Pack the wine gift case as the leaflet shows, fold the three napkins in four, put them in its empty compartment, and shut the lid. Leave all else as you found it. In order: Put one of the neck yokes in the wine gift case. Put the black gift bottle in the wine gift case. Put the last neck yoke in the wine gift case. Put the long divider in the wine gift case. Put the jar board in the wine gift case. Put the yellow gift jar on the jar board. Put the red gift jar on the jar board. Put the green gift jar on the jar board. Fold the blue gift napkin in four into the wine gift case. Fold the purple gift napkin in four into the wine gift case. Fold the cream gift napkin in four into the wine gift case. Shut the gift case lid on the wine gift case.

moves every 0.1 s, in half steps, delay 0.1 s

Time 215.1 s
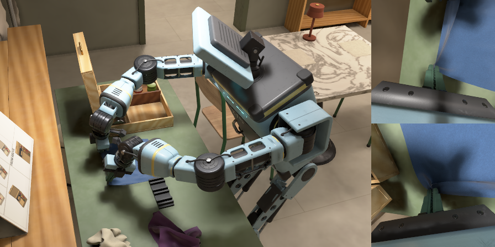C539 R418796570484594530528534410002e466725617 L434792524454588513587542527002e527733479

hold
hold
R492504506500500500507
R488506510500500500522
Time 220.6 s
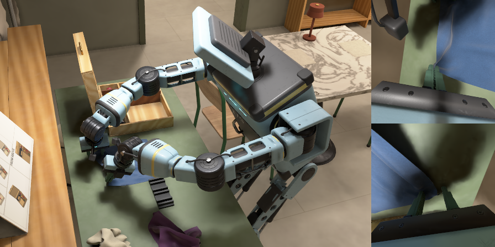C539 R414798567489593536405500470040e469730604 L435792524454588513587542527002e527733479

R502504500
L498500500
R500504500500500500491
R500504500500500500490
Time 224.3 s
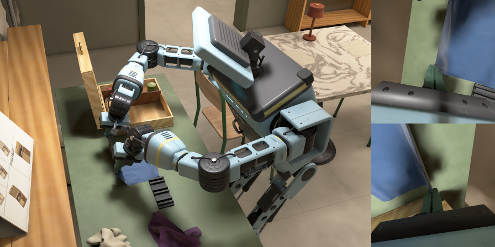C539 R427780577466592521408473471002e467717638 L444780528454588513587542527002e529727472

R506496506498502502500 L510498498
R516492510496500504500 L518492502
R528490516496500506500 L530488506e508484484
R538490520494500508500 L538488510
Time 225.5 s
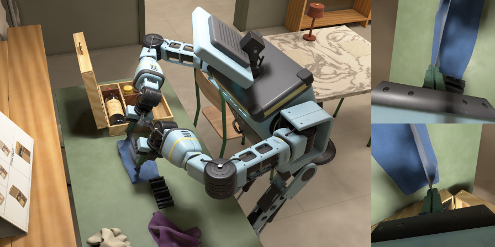C539 R450782585455589508413459473002e472719656 L466782536453588513587542527002e534726464

R534530516 L534528508
R532536516 L534536506
R526534514502500500500 L528532504
R520530512 L522528504
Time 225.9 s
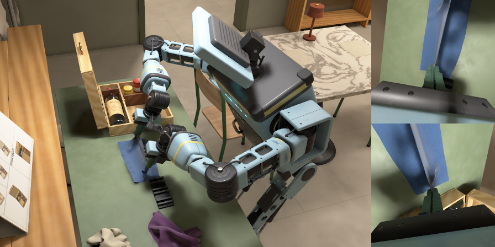C539 R457788587455589507413458473002e472722658 L473788538453587513587542527002e535729463

R514524510 L516524502
R508520508 L512520500
R502512506
L502504496
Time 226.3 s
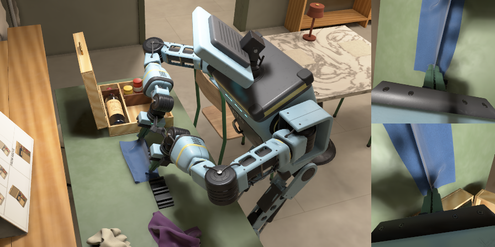C539 R460791588454589507414458473002e472724658 L476792539453588513587542527002e535732464

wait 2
R500510506 L504508496
R504516506 L506516498
R506520508 L508520498
R506522508 L510520498
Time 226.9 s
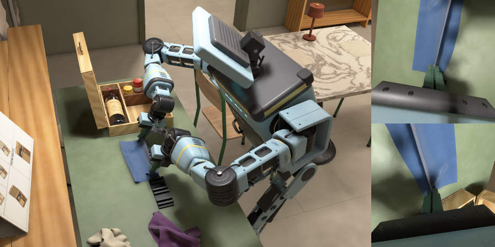C539 R461793588454589507414458473002e473725658 L477793540453588513587542527002e535733464

R504520508 L508518498
R502514506502502500512 L506514498500500500512
hold
R498502502500500500515 L502500500500500500514
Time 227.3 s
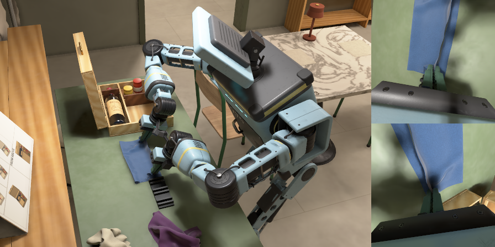C539 R462796589455589508413458473014e473727658 L478796540453587513587542527014e536735463

R498498500 L500496500
R500496500
L500498500
hold
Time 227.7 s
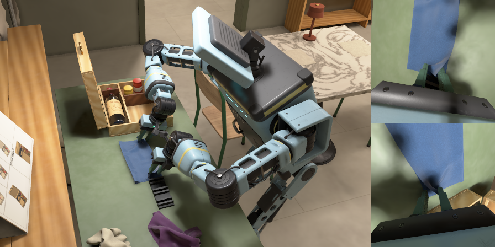C539 R462796590454589507413458473026e473727659 L478796540453588513587542527026e536735463

hold
hold
hold
R514494502 L512496506
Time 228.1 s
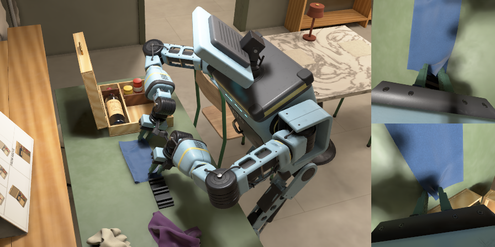C539 R462796590454589507413458473026e473727659 L478796540453588513587542527026e536735463

R528486504502498500507 L524488512500498500505
R530474502506490498500e496482496 L528478516504494500500e498490500
R524464496508484494511 L526470518510486498509
R514460488512478490500 L522464520514480498500
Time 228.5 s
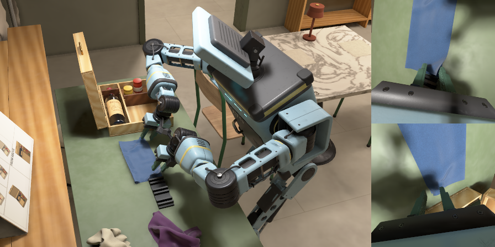C539 R467792590455589507414460468039e472723658 L483792542453587513586541531038e536733463

R506460484512474490500 L518462522516476498500
R496472482508472490500 L510472520516474500500
R488486482506470490500 L504484516512474502500
R482492482504470490500 L500492512510474502500
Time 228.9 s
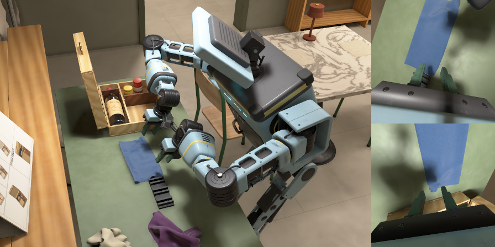C539 R467785586461592506420469448041e472719657 L486785546451586514578536551039e535735465

R482494480504470488503 L498494508510472502503
R480494480504470488500 L498496508512472500500
R480494480502470490500e500486498 L498496510512472502500e492510518
R482496480502470490500 L498498510510472502500
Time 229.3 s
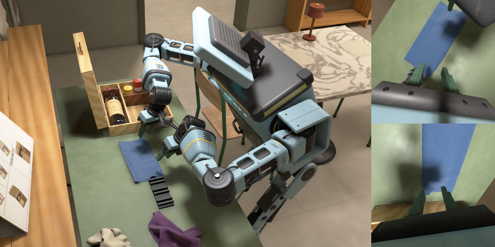C539 R463783582468595501432478430041e472717657 L486784549448584511565532569042e533738468

R482496482504470490504 L498498510508472502500
R480494480504470490500 L498498510510472502500
R482494480502470490500 L498498510510472502503
R482496482502470490500 L498496510510472502500
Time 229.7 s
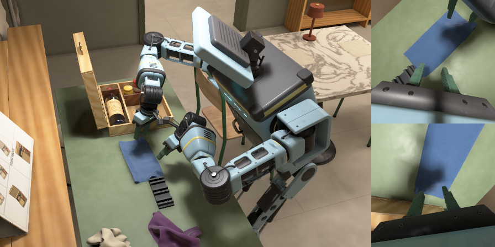C539 R459782578476597498448485416045e471716655 L486784551444583505548527584043e531742473

R482496482504470490500 L498496510510472502500
R482494480504470490500 L498498510510472502500
R482494480504468490503 L496498508510472502500
R480496482504470490500 L498498510510472502500e492510524
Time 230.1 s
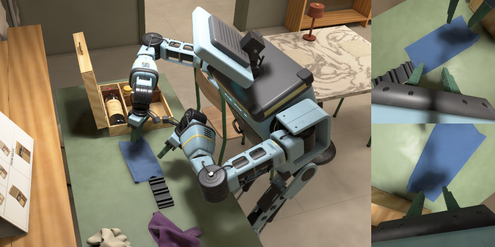C539 R455781574485599496468491406045e470715651 L485783553443582499528521594045e530745478

R480496482502470490500e494492480 L500498510510472502503
R482494482502470490500 L500498510510472502500
R482494482504470490500 L498498510510472502500
R482496482504470490500 L498500510510472502500
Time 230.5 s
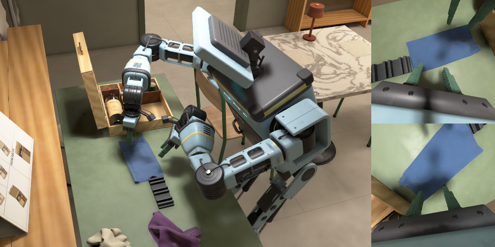C539 R451780570494600496490496401048e468714646 L485782555443582493507513599048e529748484

R480494482504470490500 L498498510510472502500
R480494484504470490500 L500498510510472502500
R482494484504470490503 L500498510510474502500
R484496486502474492500 L500498508508476500500e496504522
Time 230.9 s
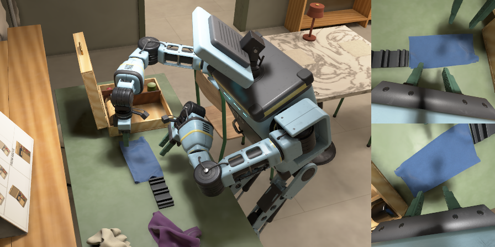C539 R447779566503600500513499401048e467715639 L485782557443581487485505599048e528752490

R486496488502478494500 L500498508506480500500e492490516
R490496490502484494500 L498498506506484502500e490484510
R492498494502488496500 L500500504504490502500
L500500502502496500500
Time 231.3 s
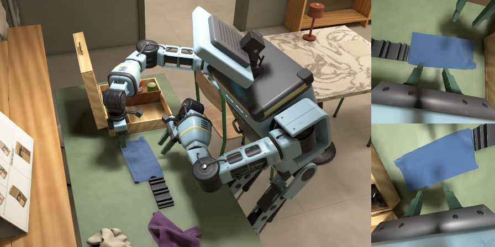C539 R444778563508600502528500404051e466716634 L484782559445582483472500596048e527750493

hold
hold
R504510496500498500500 L492506504500498496500
R510520492500498498496 L484514508502496492500e496496510
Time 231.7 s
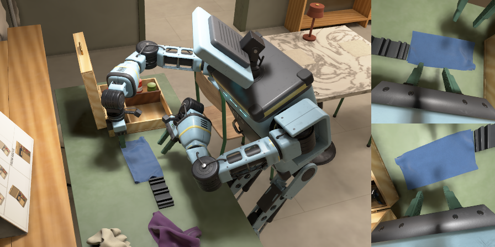C539 R444778563508600503530500405051e466716633 L484782559446582483470500596048e527750494

R516528490502496496500 L478520514504496488500
R518534488502494496496e498512484 L472524518506496486496
R520538486500494498500e498512484 L470528518506496484500
R520540486500496496500 L468530520506496484495
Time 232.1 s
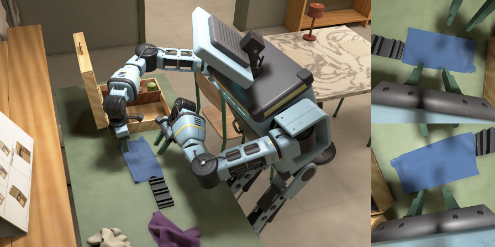C539 R447785561511599504533500406044e466719631 L479787562454588484467500594044e526750499

R518542488502496496500 L472532518506496484500
R514544490500496498500 L476534516506496486500
R510540494 L484534510
R504534498500500500497 L494532504
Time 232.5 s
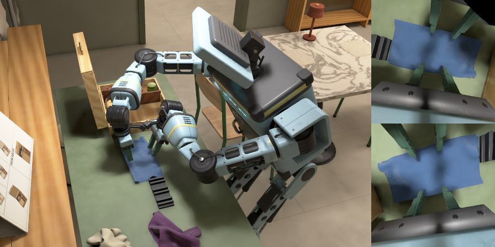C539 R451794559513599505536500407044e466724628 L473794566465593486464500593042e526752505

R500526498500500500497 L500526500500500500500
R500518498 L500518498
R500510500 L500510500
hold
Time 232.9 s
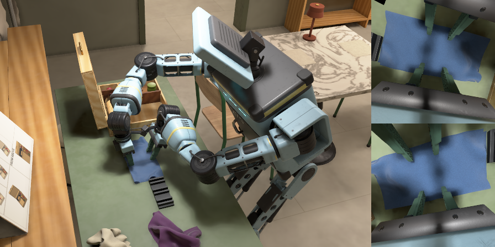C539 R451799558513599505536500407041e466726627 L472799566465593486464500593042e527754505

hold
L500502500
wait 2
R500504502500500498493 L500504500500500500492
R500506500500500498490 L500504500500500500490
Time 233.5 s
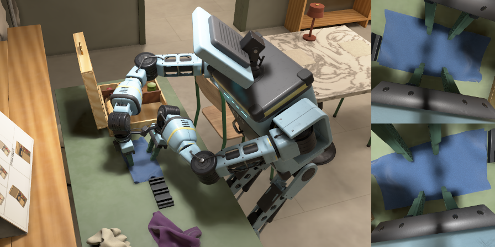C539 R451799558513599505536500407034e466726627 L473799566465593486464500593035e527754505

R502504500500500500495 L500504500500500500494
hold
R500504500
hold
R500504500500500498493 L500504498500500498494
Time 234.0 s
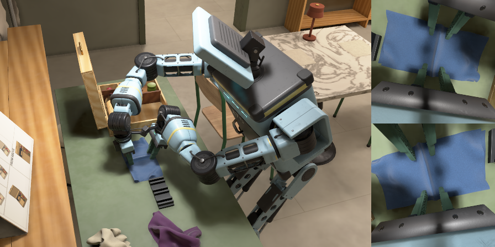C539 R451799558512599505536500407030e466726627 L473799566465593487464500593029e527754505

hold
hold
hold
R500506500500500500494 L498504498500500500494
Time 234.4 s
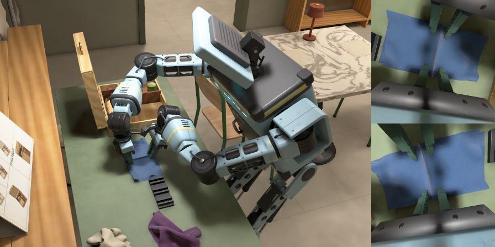C539 R451799558513599505536500407023e466726627 L473799566465593487464500593023e527754505

R500504500
hold
R500504502
R500504502500500500493 L500504498500498500493
hold
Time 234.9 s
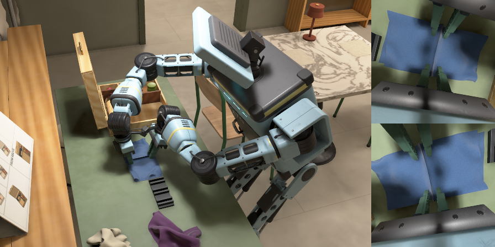C539 R451799558513599505536500407011e466726627 L473799566465593487464500593011e527754505

hold
hold
R500504500500500500495 L500504500500500500495
R500504500500500500495 L498504500500500500495
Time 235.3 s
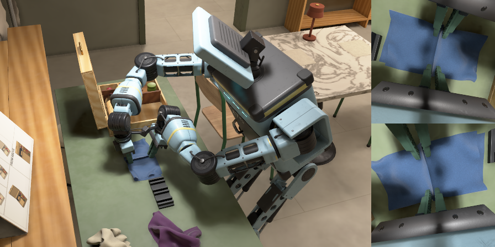C539 R451799558513599505536500407004e466726627 L473799566465593487463499593002e527754505

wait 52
R500500502 L500498500
R500492502 L500492500
R500484500e500484502 L498482500
R500476500 L500476500
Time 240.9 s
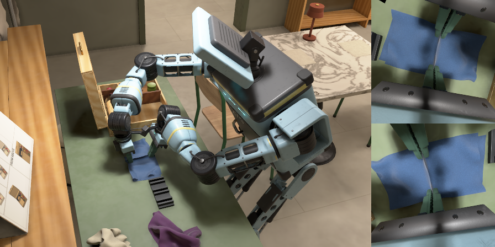C539 R451798558513599505536500407002e466725627 L473798566465593487463500593002e526753505

R500474500 L500474500
R500476500 L500476500
R498480500 L500480500
R500490500 L500488500
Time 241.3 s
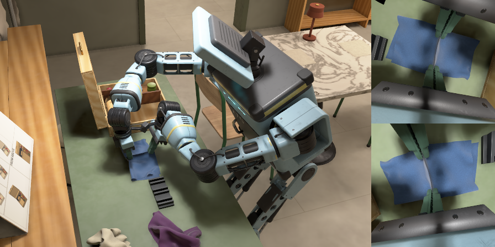C539 R451792558512599505536500407002e466722628 L472792566465593487463500593002e526751505

R500496500
L500498500
hold
hold
R500496500 L500498500
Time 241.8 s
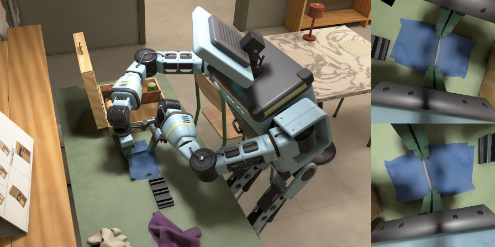C539 R451792558513599505536500407002e466722628 L472791566465593487463500593002e526751505

R500492500 L500492500
R500486500 L500486500
R500482500 L500484500
R500480500 L500484500e494486500
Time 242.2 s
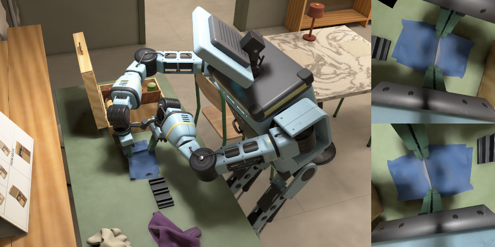C539 R451789558513599505536500407002e466721628 L472789566465593487463500593002e525750505

R500480500 L500484500
R500486500 L500488500
R500492500 L500492500
R500496500
